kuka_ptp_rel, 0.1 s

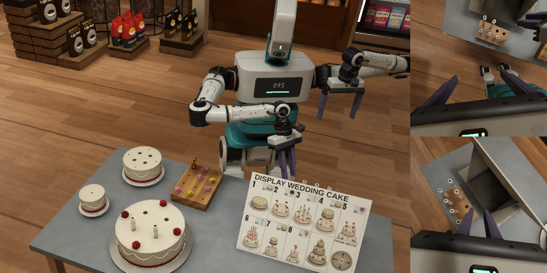R joints 91 25 -85 113 71 -85 66, 467 -14 1012, 38 16 -91, 38 -92 0, 30. L joints 127 54 -87 122 128 -105 74, 300 208 1167, 0 0 -100, 0 -100 0, 128. Torso joints 390. Base. Camera 1524 -502 1979, -80 12 -59, 11 99 4

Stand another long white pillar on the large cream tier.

R: PTP_REL {A1 0.04, A2 -3.82, A3 -0.53, A4 -4.05, A5 -0.36, A6 1.11, A7 -2.28}
L: PTP_REL {A1 0.07, A2 -0.03, A3 0.04, A4 -0.15, A5 0.08, A6 -0.11, A7 -0.06}
SET_torso({t1 -0.9})
